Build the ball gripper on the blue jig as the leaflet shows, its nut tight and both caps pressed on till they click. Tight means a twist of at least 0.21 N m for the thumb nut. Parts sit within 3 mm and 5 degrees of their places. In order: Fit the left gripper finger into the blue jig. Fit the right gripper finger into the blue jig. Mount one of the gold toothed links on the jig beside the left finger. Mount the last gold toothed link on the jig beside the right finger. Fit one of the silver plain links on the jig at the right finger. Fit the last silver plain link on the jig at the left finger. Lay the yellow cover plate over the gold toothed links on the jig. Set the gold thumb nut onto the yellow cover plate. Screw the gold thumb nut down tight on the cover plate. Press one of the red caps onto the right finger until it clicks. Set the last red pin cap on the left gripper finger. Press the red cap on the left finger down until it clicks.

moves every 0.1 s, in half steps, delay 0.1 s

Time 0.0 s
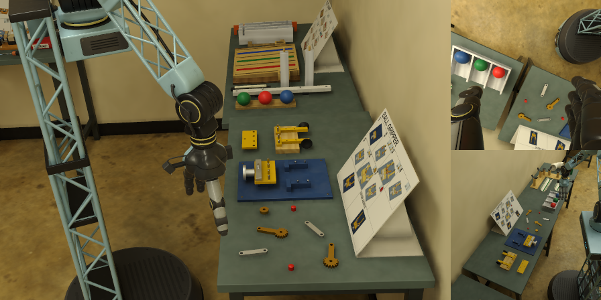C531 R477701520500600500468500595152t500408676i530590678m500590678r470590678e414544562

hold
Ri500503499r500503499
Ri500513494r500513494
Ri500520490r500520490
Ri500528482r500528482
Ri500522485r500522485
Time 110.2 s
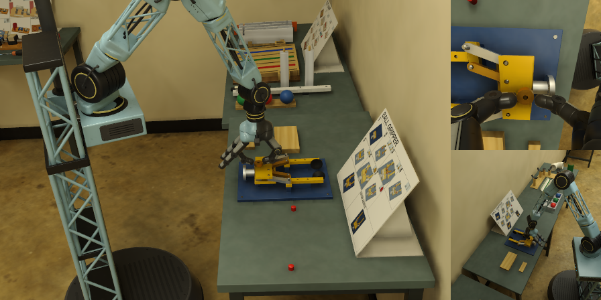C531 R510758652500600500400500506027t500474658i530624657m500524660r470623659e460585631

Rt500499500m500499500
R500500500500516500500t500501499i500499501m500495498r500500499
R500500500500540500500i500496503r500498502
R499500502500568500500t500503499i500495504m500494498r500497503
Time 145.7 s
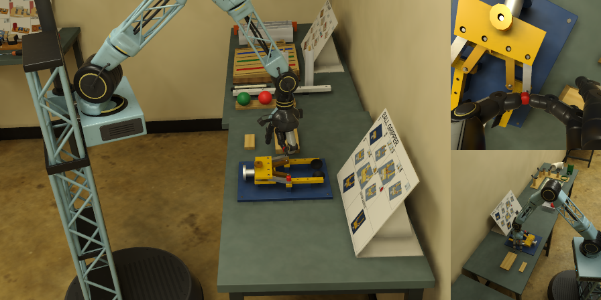C531 R536758669499600499470500595008t500482656i530596676m500514659r470595676e474590663

R500500500t500509496i500495502m500484491r500495502
Rt500506498i500495502m500488494r500496502
Ri500498501r500499500
Ri500501500r500502499
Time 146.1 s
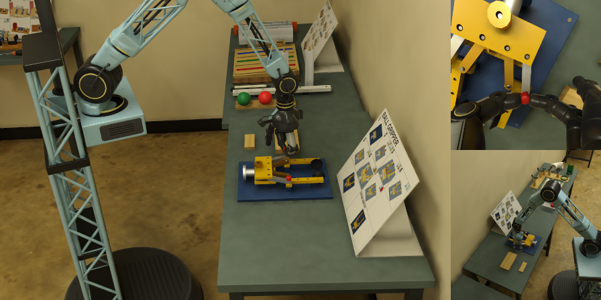C531 R536759670499600500469500595009t500481657i530592678m500514660r470591678e474591662

R502502501
R506508502
R505512504i500501499r500502499
R501512503
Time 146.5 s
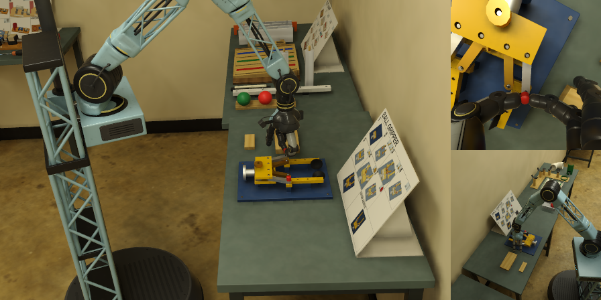C531 R537760670499600500469500595009t500481658i530593677m500514660r470593677e475592662

R500510500
R500512500
R500510500
hold
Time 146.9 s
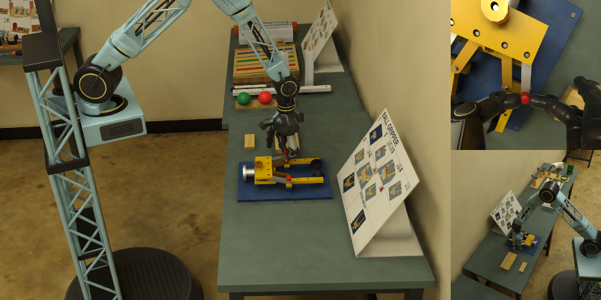C531 R537762670499600500469500595009t500481658i530594676m500514660r470594676e477593663

hold
R500506500
R500514500
R500516500t500508496i500501500m500487493
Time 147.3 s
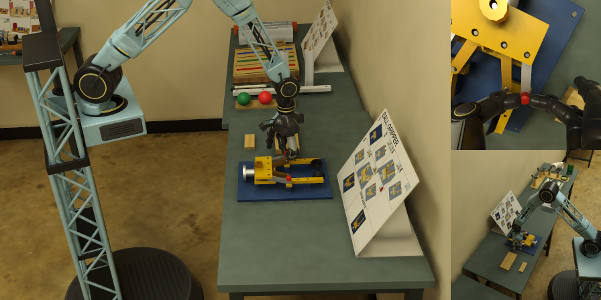C531 R537763670499600500469500595009t500481657i530594676m500514659r470594676e477594663

R500520500t500509496m500484492
R500520500t500510495m500482490
Rt500512494m500481491
Rt500514492m500480492
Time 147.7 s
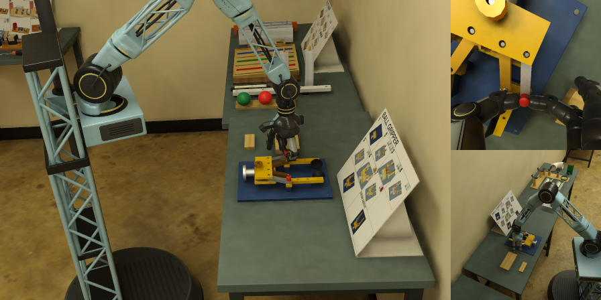C531 R537764670499600500469500595007t500481657i530595676m500512655r470594676e478595663

R499512497t500516492m500478491
R499514497500500500500t500516491
R498512499
R498504499m500477489
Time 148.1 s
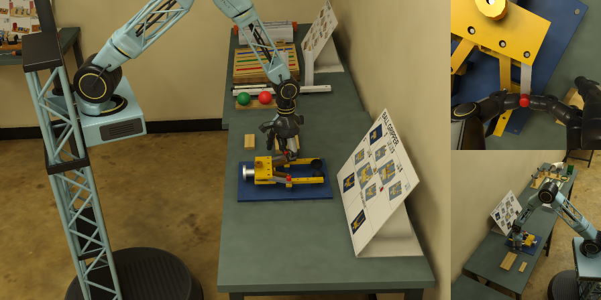C531 R537764670500600499469500595007t500481657i530595676m500512655r470594676e478595663

R498494499
R498486499
R500482500
R500486500
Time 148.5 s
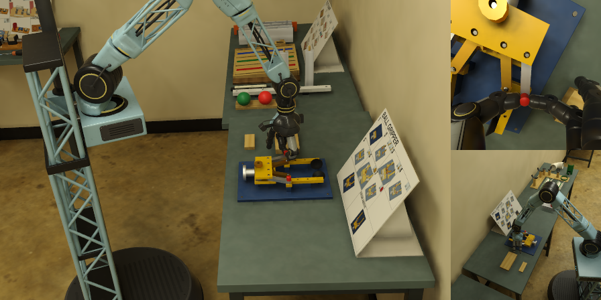C531 R537762670499600500469500595008t500481657i530595676m500512657r470594676e477594663

Rm500476486
hold
hold
R500488500
R500478500
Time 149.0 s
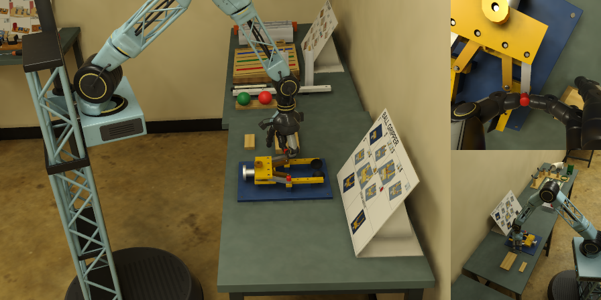C531 R537761670499600500469500595008t500481657i530595676m500512657r470594676e476593663

R500482500
hold
R500500500
hold
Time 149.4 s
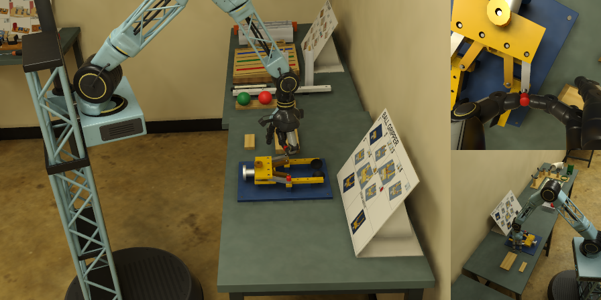C531 R537758670499600500469500595008t500481657i530595676m500512657r470594676e475591662

hold
Rt500515492m500476485
R500504500
R502510501
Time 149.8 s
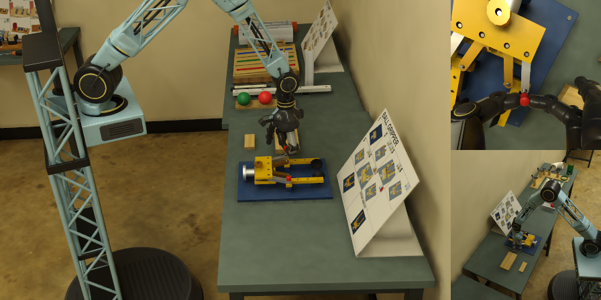C531 R537758670499600500469500595008t500481657i530595676m500512657r470594676e475591662

R502514501
R502514501
R500512500
R500510500
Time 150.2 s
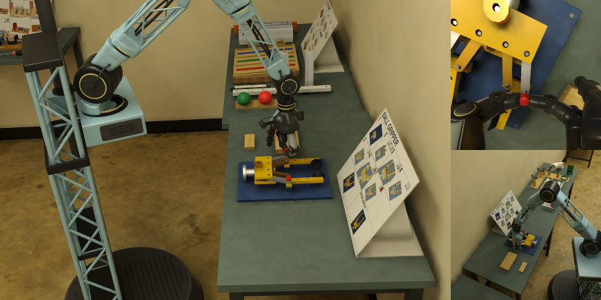C531 R537761670499600500469500595008t500481658i530595676m500512657r470594676e476593663

R500510500
R500512500
R500510500
R500504500
